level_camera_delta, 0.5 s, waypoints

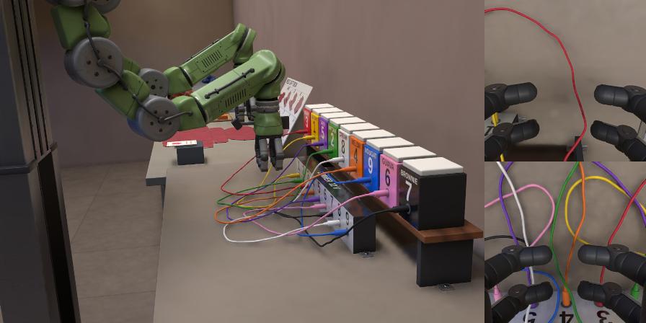R 51 345 1280, -1 100 0, -11 0 99, 20, tips 18 -18 131, 18 18 131, -18 18 131, -18 -19 131. L -3 276 1593, 0 100 0, -12 0 99, 46, tips 18 31 130, 18 -31 131, -18 -31 130, -18 31 131. Base. Camera 447, -1 24 97, 100 5 0

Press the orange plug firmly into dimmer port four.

R551563504500500499488t500506496i500487494m500487494r500515494 L500500500500500500501t500500500i500500500m500500500r500500500 B500500500
